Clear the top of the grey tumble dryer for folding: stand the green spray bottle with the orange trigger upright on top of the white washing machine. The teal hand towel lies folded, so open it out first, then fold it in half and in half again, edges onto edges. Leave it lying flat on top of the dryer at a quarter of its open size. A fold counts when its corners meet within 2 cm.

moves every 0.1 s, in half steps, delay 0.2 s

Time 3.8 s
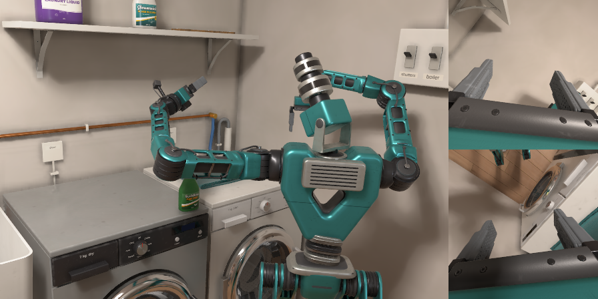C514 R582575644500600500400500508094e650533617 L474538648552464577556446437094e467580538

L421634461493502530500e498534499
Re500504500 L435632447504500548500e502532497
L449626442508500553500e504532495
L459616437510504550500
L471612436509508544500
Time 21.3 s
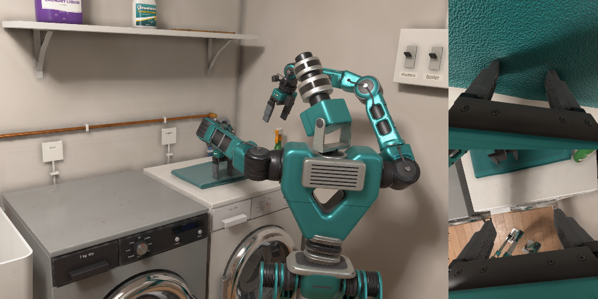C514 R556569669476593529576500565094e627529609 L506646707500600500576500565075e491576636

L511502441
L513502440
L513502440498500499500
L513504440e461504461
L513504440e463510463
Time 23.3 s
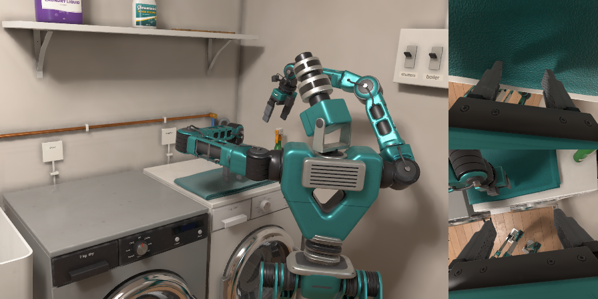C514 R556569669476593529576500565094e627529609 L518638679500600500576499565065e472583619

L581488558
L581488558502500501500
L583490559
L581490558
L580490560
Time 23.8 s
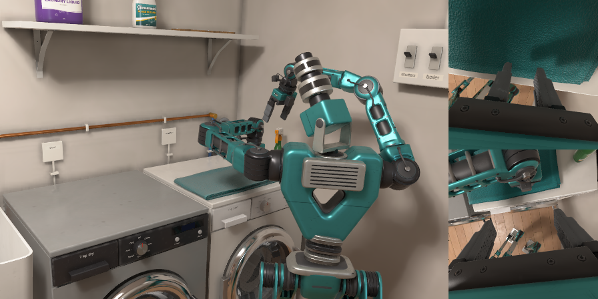C514 R556569669476593529576500565094e627529609 L541635695500600500576500565038e491580637

L580490560
L578490556
L567490550
L558492546504500501500
L542494531
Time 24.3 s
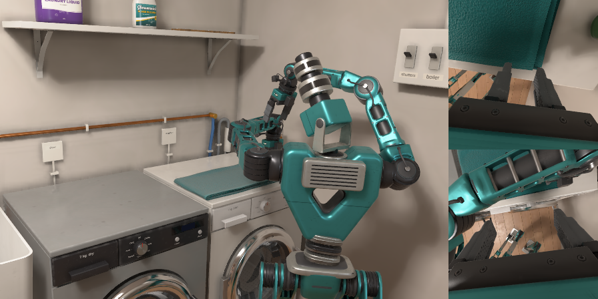C514 R556569669476593529576500565094e627529609 L563632711500600500576500565038e520580649

L518498513502500501500
hold
hold
L500506503502500501500
L505536514506500505500
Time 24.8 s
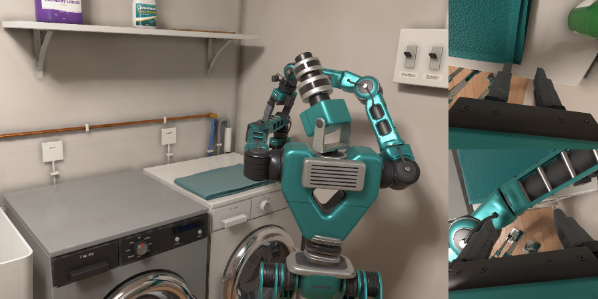C514 R556569669476593529576500565094e627529609 L570631716499600501576500565038e538581650

L509566522510500507500
L507566518508500506500
L502548507
L486524489
L469508474
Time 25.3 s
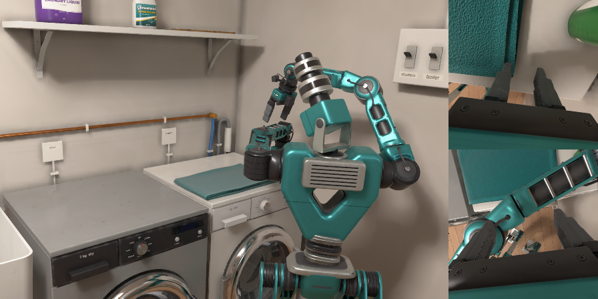C514 R556569669476593529576500565094e627529609 L571643720495600506576500565038e541586650

L460498470
L464500468
L478502479
L492504494
hold
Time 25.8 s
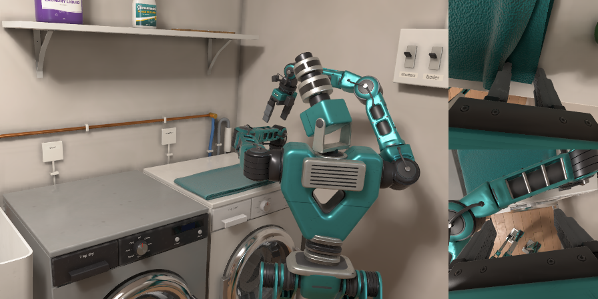C514 R556569669476593529576500565094e627529609 L563645713495600507576499565038e524586650

hold
hold
L500500500500500500490
L500500500500500500490
L500500500500500500490
L500500500500500500490
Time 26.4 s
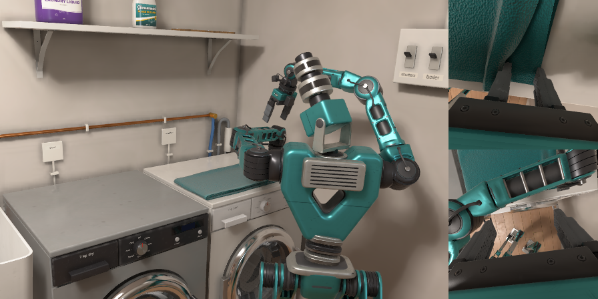C514 R556569669476593529576500565094e627529609 L563645713495600507576500565034e523586649

L500500500500500500490
L500500500500500500490
L500500500500500500491
L500500500500500500491
hold
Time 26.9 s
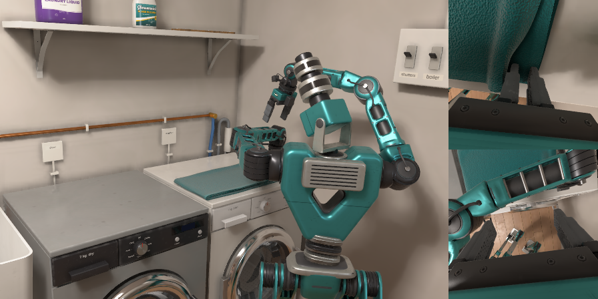C514 R556569669476593529576500565094e627529609 L563645713495600507576500565013e523586649

L500502500500500500495
hold
hold
L500496500
L498480499
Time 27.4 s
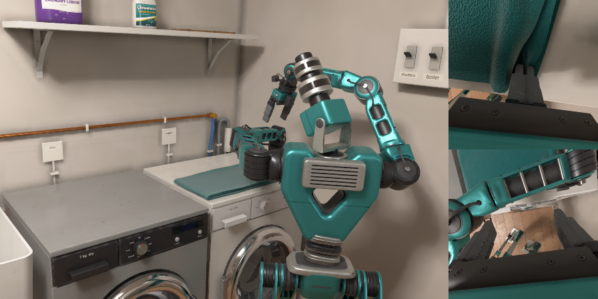C514 R556569669476593529576500565094e627529609 L563646713495600507576500565003e522586649

L495462496
L491454496
L491458496
L494474498
hold
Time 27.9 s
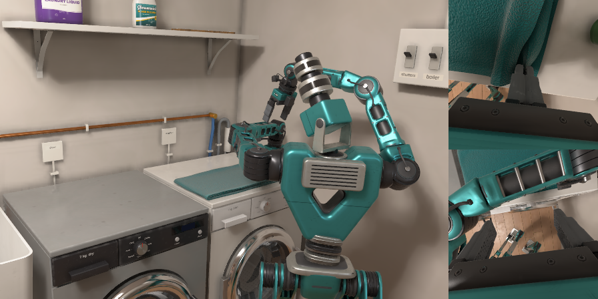C514 R556569669476593529576500565094e627529609 L561638712495600507576499565003e521582649

hold
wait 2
L497496498
L469472492
L436446485498500499500
L420434480
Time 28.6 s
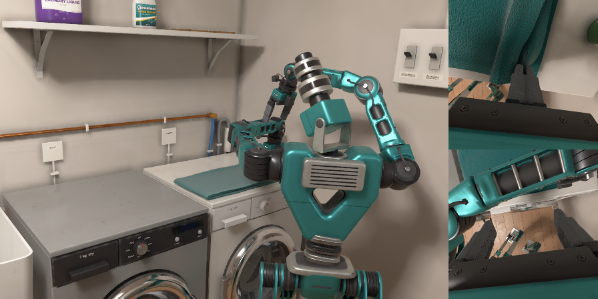C514 R556569669476593529576500565094e627529609 L561635712495600507576500565003e520581649

L420434477496500499500
L422436477
L421436479
L421438476502500501500
L420440470505500506500
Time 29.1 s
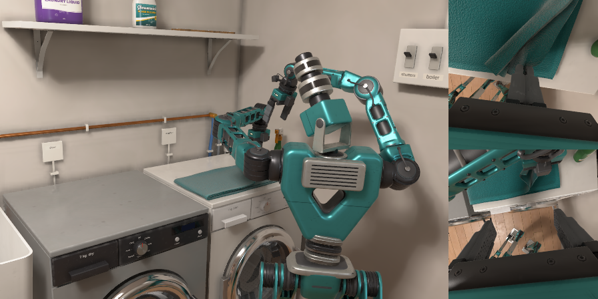C514 R556569669476593529576500565094e627529609 L541619706496600505576500565003e503573642

L419444465515498514500
L419446462521498518500
L418448459522500521500
L418448456522500521500
L416452455521500518500
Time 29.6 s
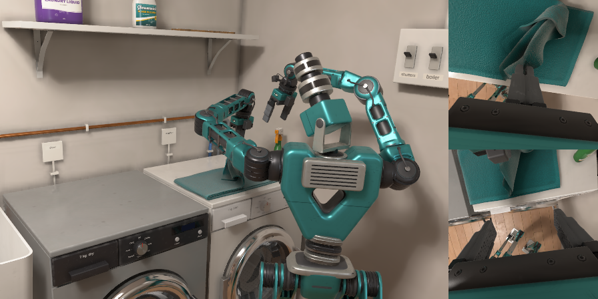C514 R556569669476593529576500565094e627529609 L519603698488598516576499565003e486568630

L417456453520500517500
L419464447515500514500
L419472442510498510500
L418478439508498509500
L418480439508500509500
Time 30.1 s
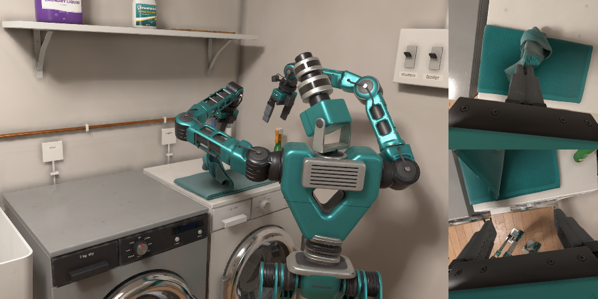C514 R556569669476593529576500565094e627529609 L496590685472590534577499564003e470569612

L418480439508500509500
R501504506500500500460 L419480437507498508500
R504530531503500502460 L421484436507498508500
R509560559505498504460 L423490433505498506500
R511572573506498505460 L428500429
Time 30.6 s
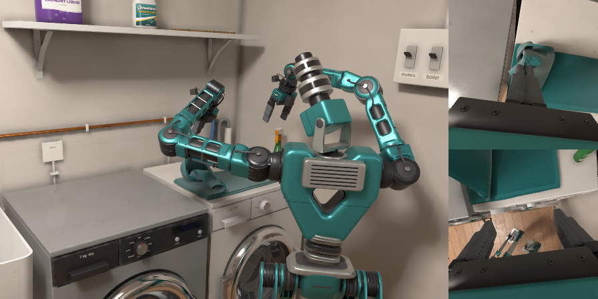C514 R556569669476593529576500565094e627529609 L474584668466584541576499565003e460579593

R511572576506498505460e512542551 L432510424498496499500
R509572574506498505468e511550553 L435514419497494498500
R509572574505500506500 L438516419495492496500e500534433
R511572573506500505500e507560548 L437518418e505528429
R512572571506498505500 L436518415496494499500e509524424
